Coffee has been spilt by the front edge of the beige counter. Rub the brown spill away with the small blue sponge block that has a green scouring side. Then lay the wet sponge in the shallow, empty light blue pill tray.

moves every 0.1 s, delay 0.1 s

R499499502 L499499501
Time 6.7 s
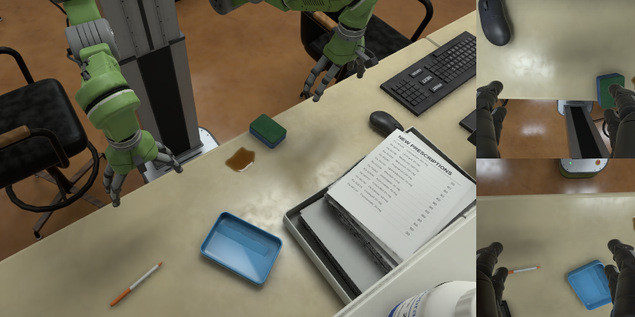C558 R450667344500600500584500554126t518426647i518574647m482574647r482426647e421631410 L563667415500600500416500446126t518574647i518426647m482426647r482574647e516630471

R503500506499500499500
R509502512498499499500
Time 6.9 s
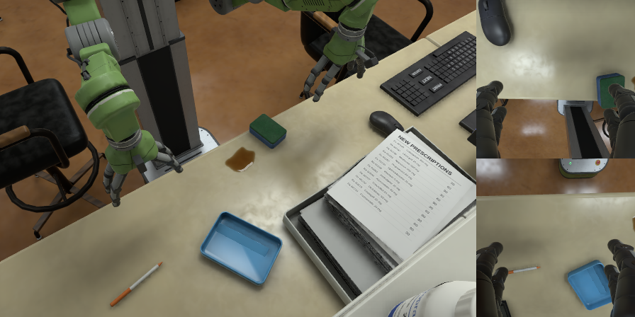C558 R450666344500600500584500554126t518426647i518574647m482574647r482426647e421631410 L563667415500600500416500446126t518574647i518426647m482426647r482574647e517630471

R518505521497498498500
R527506530496497497500
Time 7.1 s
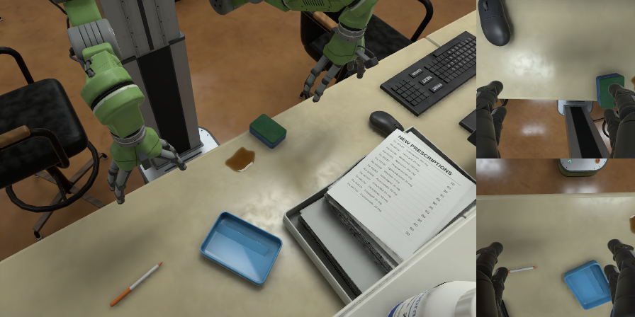C558 R453667347501600498584500555126t518426647i518574647m482574647r482426647e421633412 L563667415500600500416500446126t518574647i518426647m482426647r482574647e517630471

R533508536496497496500
R536510538496497495500
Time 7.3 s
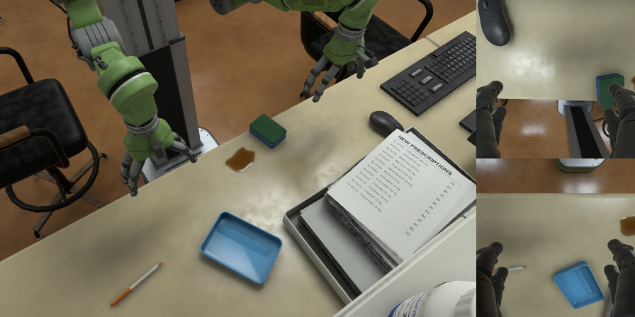C558 R459669353503600495583500557126t518426647i518574647m482574647r482426647e422637417 L563667415500600500416500446126t518574647i518426647m482426647r482574647e517630471

R535510539495497495500
R534510540495497495500
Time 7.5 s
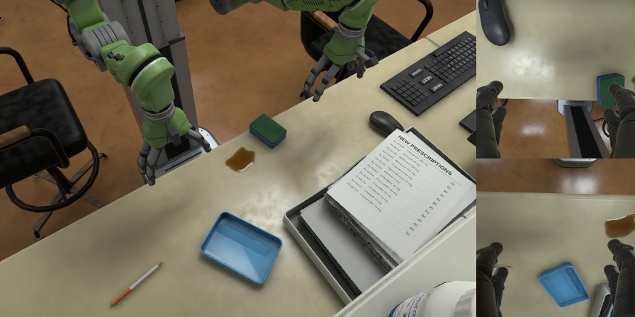C558 R467671361507599491581499558126t518426647i518574647m482574647r482426647e423643422 L563667415500600500416500446126t518574647i518426647m482426647r482574647e517630471

R534510540496497495500
R535511539496496495500
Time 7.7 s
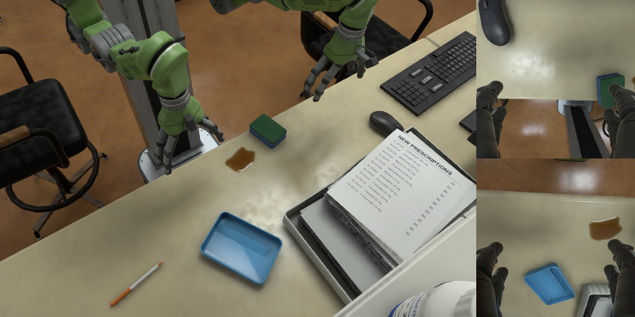C558 R475673369511599487580499560126t518426647i518574647m482574647r482426647e424649427 L564667415500600500416500446126t518574647i518426647m482426647r482574647e517630471

R535511539495496495500
R535512539495497495500
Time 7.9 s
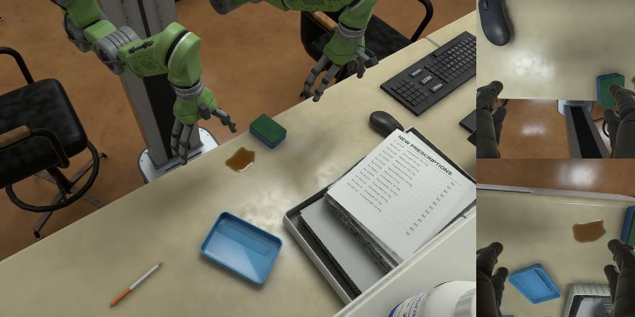C558 R483675377514598484578499562126t518426647i518574647m482574647r482426647e426654431 L563667415500600500416500446126t518574647i518426647m482426647r482574647e517630471

R534512539496497495500
R534512538495496496500e508516517
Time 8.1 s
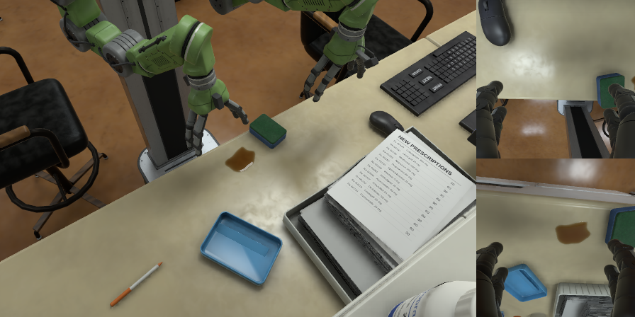C558 R490678385518596480577499564126t518426647i518574647m482574647r482426647e428660435 L563667415500600500416500446126t518574647i518426647m482426647r482574647e517630471

R534513538495496496500e505512518
R535514539495497495500
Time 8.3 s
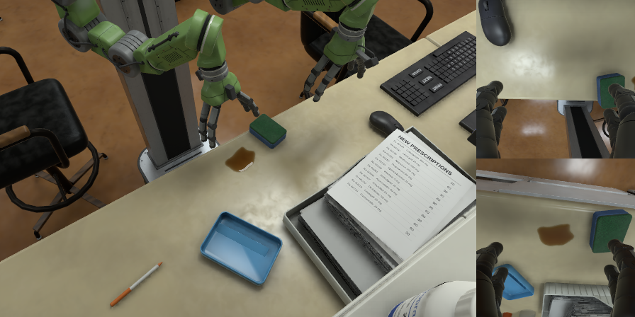C558 R498681392520595477575500566126t518426647i518574647m482574647r482426647e430664439 L564667415500600500416500446126t518574647i518426647m482426647r482574647e517630471

R533513537495497495500
R531512534495497495500
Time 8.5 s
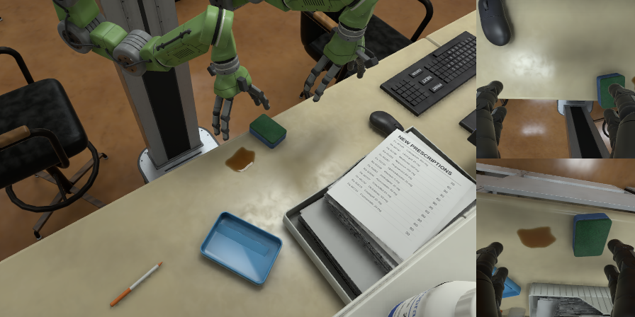C558 R506684400524594474574500567126t518426647i518574647m482574647r482426647e431666443 L564667415500600500416500446126t518574647i518426647m482426647r482574647e517630471

R525511528496497496500
R518507521497498497500
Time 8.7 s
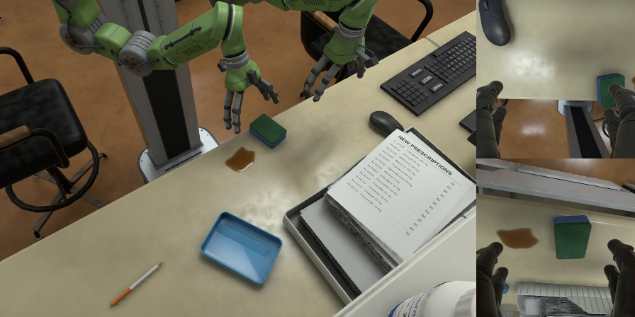C558 R512686407527592471573500569126t518426647i518574647m482574647r482426647e433670446 L564667415500600500416500446126t518574647i518426647m482426647r482574647e517630471

R510504513
R503501505 L498499501
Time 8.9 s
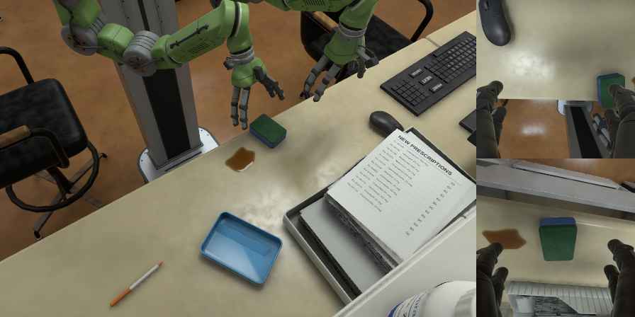C558 R516688411528591470572501570126t518426647i518574647m482574647r482426647e435672448 L564667415500600500416500446126t518574647i518426647m482426647r482574647e517630471

R499500501500499499500
hold
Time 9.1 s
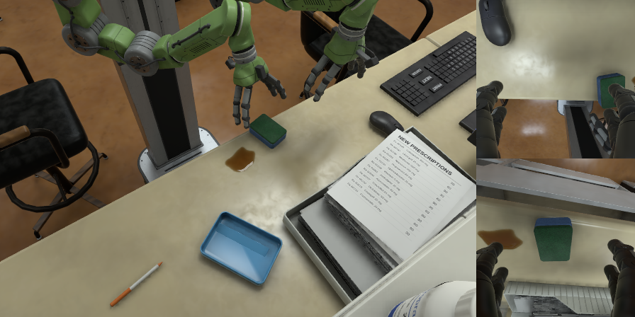C558 R517688412529591470572501570126t518426647i518574647m482574647r482426647e435672448 L564667415500600500416500446126t518574647i518426647m482426647r482574647e517630471

hold
R500503498t500506500i500494500m500494500r500506500
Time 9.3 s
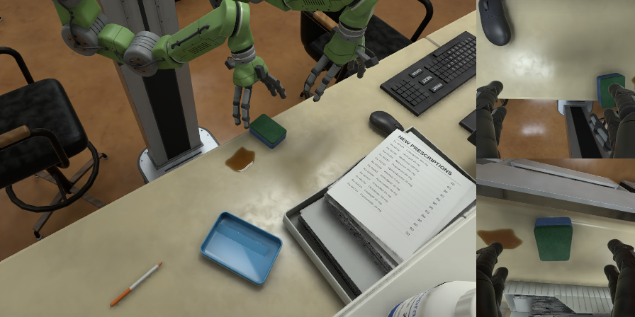C558 R517688412530591470571500570126t518426647i518574647m482574647r482426647e435672448 L564667415500600500416500446126t518574647i518426647m482426647r482574647e517630471

R504510494t500512500i500489500m500489500r500511500
R507518491t500511500i500489500m500489500r500511500
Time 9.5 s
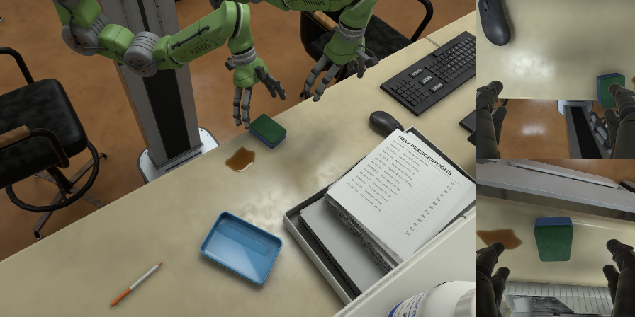C558 R517689411530591470571500570124t518430647i518570647m482570647r482430647e435672448 L564667415500600500416500446126t518574647i518426647m482426647r482574647e517630471

R509524489t500509499i500489499m500489499r500511499
R508525490t500506500i500489500m500489500r500511500
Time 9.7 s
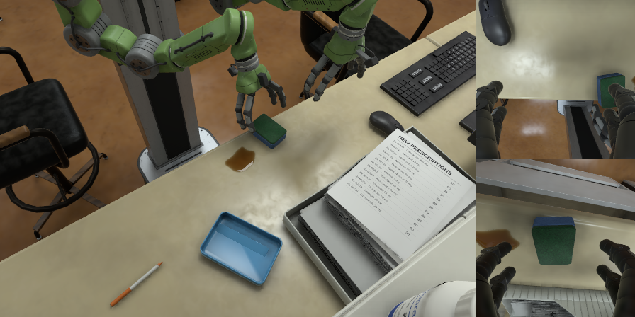C558 R519694409529591470571500570108t518438647i518562647m482562647r482438647e436674447 L564667415500600500416500446126t518574647i518426647m482426647r482574647e517630471

R505522492500499499500t500505500i500489500m500489500r500511500
R502517496t500505500i500488500m500488500r500512500
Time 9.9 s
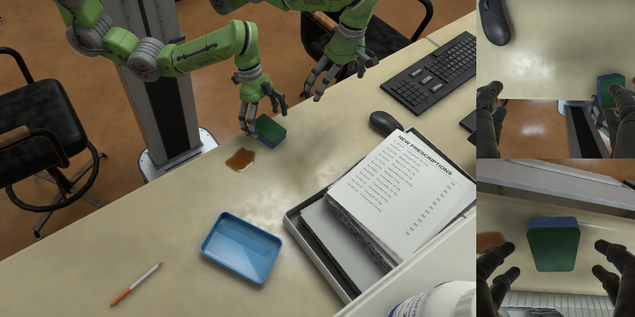C558 R521699406529591470571500570097t518442647i518555647m482555647r482445647e437676447 L564667415500600500416500446126t518574647i518426647m482426647r482574647e517630471

R500511499t500507500i500489500m500489500r500511500
R499505501t500508500i500489500m500489500r500511500
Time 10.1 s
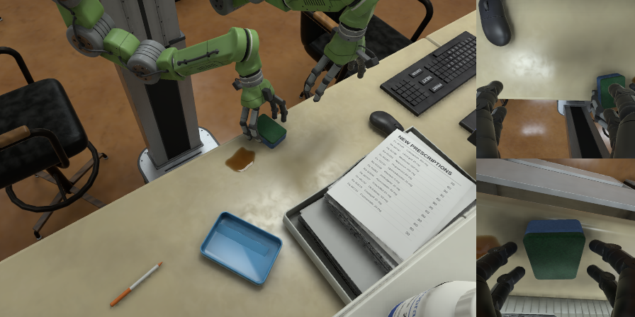C558 R522703406530591470571500571087t518445647i518548647m482548647r482452647e436678446 L564667415500600500416500446126t518574647i518426647m482426647r482574647e517630471

R498501501t500509500i500488500m500488500r500512500
Rt500509500i500488500m500488500r500512500
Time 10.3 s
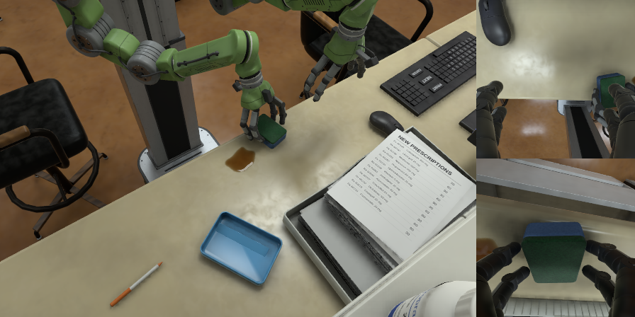C558 R522703406530591470571500571075t518451647i518542647m482542647r482458647e436678446 L564667415500600500416500446126t518574647i518426647m482426647r482574647e517630471

Rt500509500i500488500m500488500r500512500
Rt500508500i500495500m500495500r500505500
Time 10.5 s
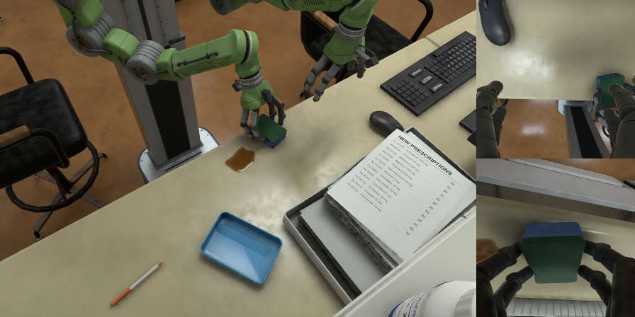C558 R522703406530591470571500571063t518456647i518536647m482536647r482464647e436679446 L564667415500600500416500446126t518574647i518426647m482426647r482574647e517630471

Rt500511500i500494500m500494500r500506500
Rt500512500r500506500
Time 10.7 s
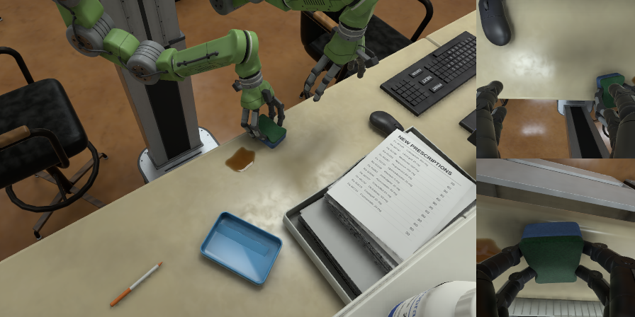C558 R522703406530591470571500571057t518460647i518534647m482533647r482466647e436679446 L564667415500600500416500446126t518574647i518426647m482426647r482574647e517630471

Rt500504499i500492498m500492498r500508498
Rt500510497i500480495m500480495r500519495
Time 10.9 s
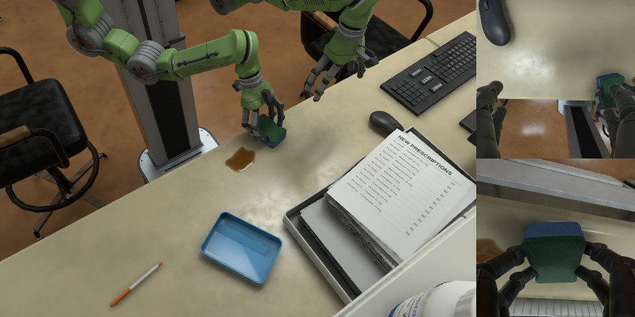C558 R522703406530591470571500571052t518466647i518533647m482532647r482468647e436679446 L564667415500600500416500446126t518574647i518426647m482426647r482574647e517630471

Rt500517495i500470491m500471491r500528491
R499495500t500518495i500472491m500473491r500527491
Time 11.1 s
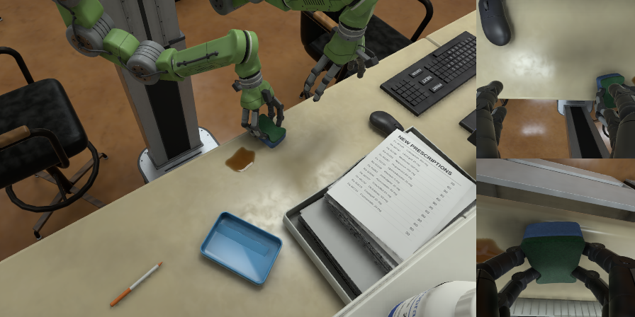C558 R522703406530591470571500571044t518467646i518527646m482525646r482473646e436679446 L564667415500600500416500446126t518574647i518426647m482426647r482574647e517630471

R498487499t500517496i500476492m500478492r500524492
R494479494500501500500t500511498i500484495m500486496r500515496
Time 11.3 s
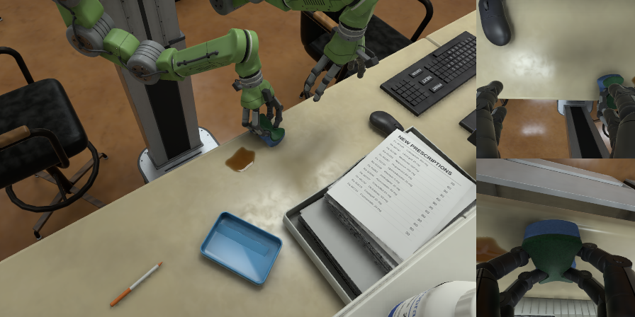C558 R522702406530591470571500571029t518473645i518518644m482516643r482482644e436678446 L564667415500600500416500446126t518574647i518426647m482426647r482574647e517630471

R489474486500502500500t500507500i500490498m500493499r500509499
R484484477500502500500t500504500i500493499m500496500r500506499
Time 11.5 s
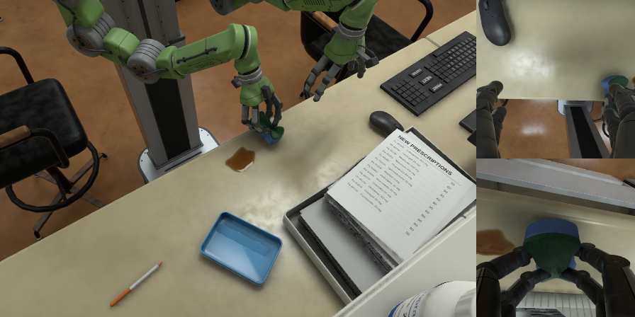C558 R521698404530591470571500570027t518475645i518518644m482515644r482483644e437677446 L564667415500600500416500446126t518574647i518426647m482426647r482574647e517630471

R480501472500503500500t500503500i500495499m500497500r500505499
R482512476t500503500i500495499m500497500r500504499
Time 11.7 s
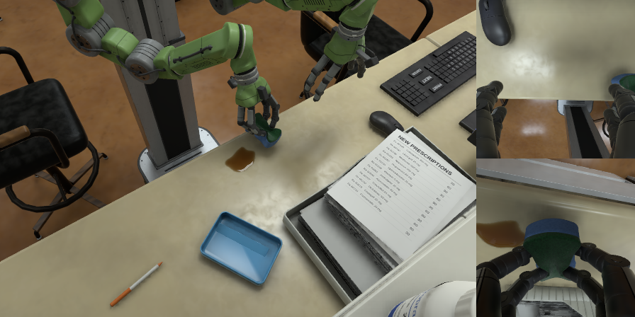C558 R517695399529591470572500569031t518473646i518520646m482517645r482481646e436675444 L564667415500600500416500446126t518574647i518426647m482426647r482574647e517630471

R488515485t500503499i500495499m500498499r500503499
R494511493t500503499i500495499m500498499r500503499
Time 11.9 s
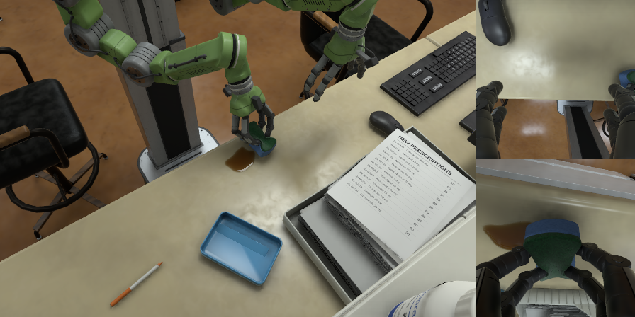C558 R514698394529591469573500568035t518471647i518522647m482519647r482479646e434677443 L564667415500600500416500446126t518574647i518426647m482426647r482574647e517630471

R498505498t500503499i500495499r500504499
Ri500495499m500497500r500504500
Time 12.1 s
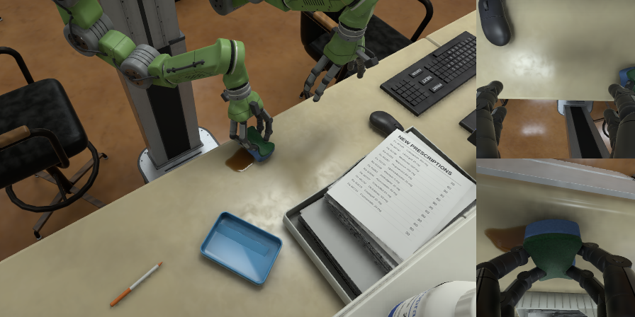C558 R513700393529591469573500568037t518470647i518524647m482521647r482477647e433678442 L564667415500600500416500446126t518574647i518426647m482426647r482574647e517630471

Rt500503500
R498500501500501500500m500496499r500505499
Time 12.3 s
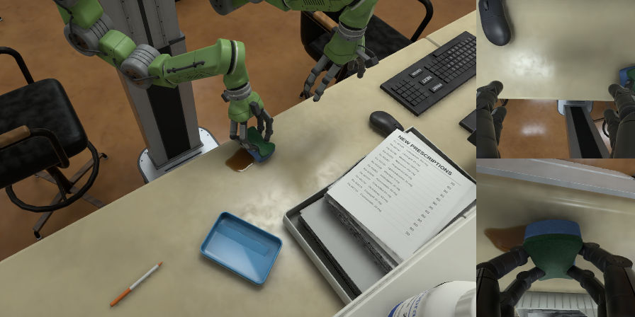C558 R514700393529591469573500568039t518470647i518525648m482523647r482476647e433678442 L564667415500600500416500446126t518574647i518426647m482426647r482574647e517630471

Ri500494499r500505499
hold
